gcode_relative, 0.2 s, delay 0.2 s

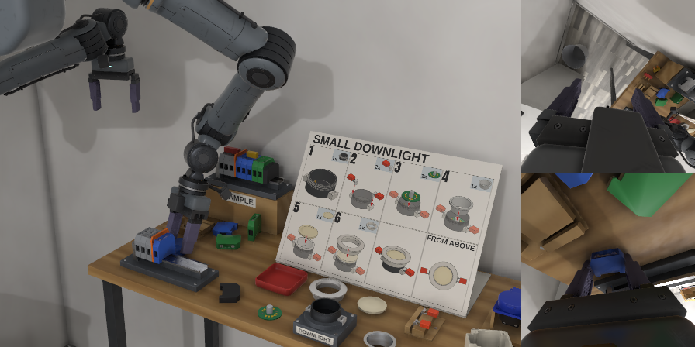R 229 -285 17, -27 20 -94, -61 -79 0, 55. L 460 -54 268, 0 0 -100, 0 -100 0, 94. Base. Camera -1054 -744 707, 91 19 -36, 20 -98 0

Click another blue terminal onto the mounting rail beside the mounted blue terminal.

T1 G91 G1 X-9.3 Y-3.3 Z37.5 A6.2 B-5.6 C3.8 S45.3
